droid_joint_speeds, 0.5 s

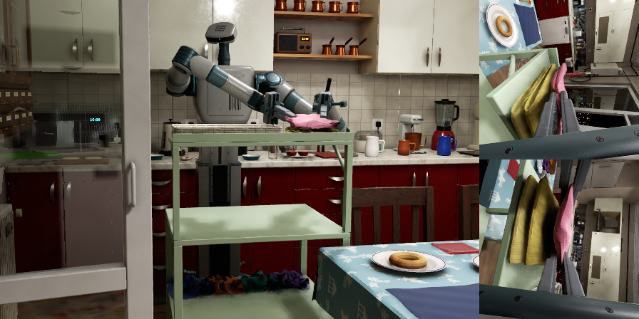R joints 105 3 -121 96 13 -60 -147, 787 145 1212, 90 35 -26, 27 0 96, 10. L joints 40 43 -27 109 37 -49 116, 791 269 1212, 90 -34 -26, 28 0 96, 8. Torso joints 840. Base. Camera 2793 -467 1301, -97 20 -12, 20 98 1

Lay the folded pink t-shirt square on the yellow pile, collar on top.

[-0.01, 0.00, -0.01, 0.02, -0.02, -0.03, 0.01, 0.96, -0.04, 0.00, 0.01, 0.02, -0.02, 0.01, 0.01, 1.00, 0.000, 0.000, 0.000, 0.000]
